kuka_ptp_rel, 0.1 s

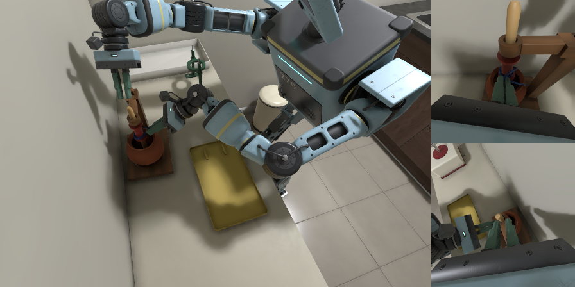R joints 128 21 -74 47 106 -82 -35, 709 -134 316, 23 54 -81, 90 -44 -4, 13. L joints 102 3 -74 81 19 -73 -128, 674 -84 183, 83 -19 -53, -32 -93 -18, 2. Torso joints 377. Base. Camera 716 418 765, -30 -49 -82, -88 48 3

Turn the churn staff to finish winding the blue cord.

R: PTP_REL {A1 -0.09, A2 -0.78, A3 0.37, A4 -1.60, A5 0.30, A6 -0.98, A7 -3.60}
L: GRIP(0.0)
